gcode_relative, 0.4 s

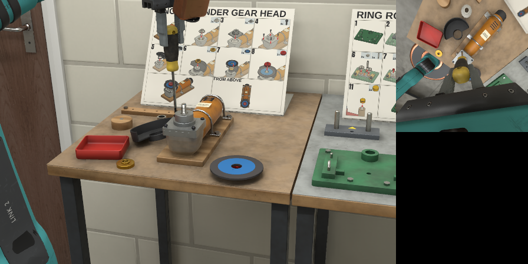R 411 -231 266, 0 0 -100, 62 -78 0, 31. Camera -780 -347 532, 92 5 -38, 4 -100 -3

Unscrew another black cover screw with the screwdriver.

G91 G1 X-0.6 Y0.4 Z-4.0 A0.0 B0.1 C34.4 S21.6
